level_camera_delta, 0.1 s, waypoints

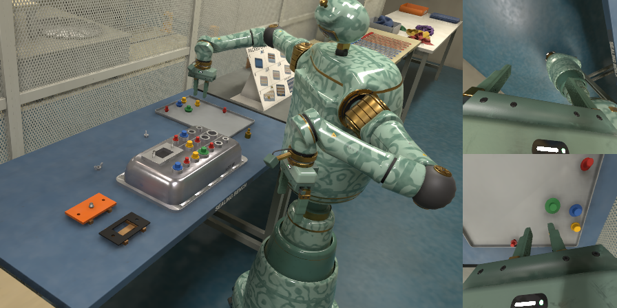R -26 749 1864, 1 100 -1, -94 1 33, 32. L 240 628 928, 0 100 0, -22 0 98, 110. Base. Camera 839, 7 48 87, 99 -15 0

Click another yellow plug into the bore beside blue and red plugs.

R492523559501505501500 L500500500500500500500 B501500500
